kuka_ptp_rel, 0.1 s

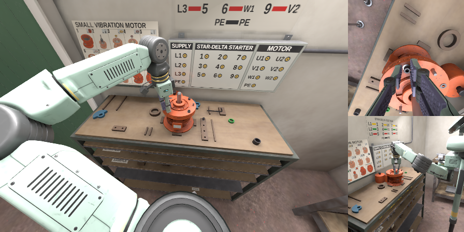R joints -81 114 71 111 60 89 -158, 643 106 159, 11 -10 -99, 84 54 4, 16. Torso joints 620. Base. Head 9 43. Camera 238 13 495, 72 11 -68, 15 -99 0

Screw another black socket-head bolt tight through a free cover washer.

PTP_REL {A1 -0.03, A2 -0.20, A3 -0.20, A4 0.03, A5 0.11, A6 0.08, A7 0.87}
